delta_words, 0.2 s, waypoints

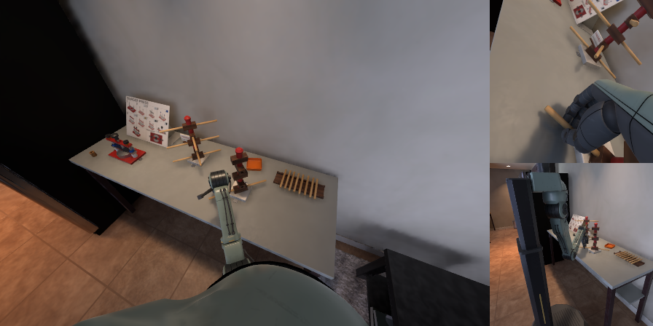R -137 756 497, 16 99 -5, -44 11 89, 7, tips 20 43 148, 31 70 149, 8 69 150, -14 51 68. Base. Head 23 46. Camera 798, 0 72 70, 100 0 0

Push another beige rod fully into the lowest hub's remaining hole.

R right 5 up 1 away 1 close 7t501514496i498493498m499491496r500501500 B500500500
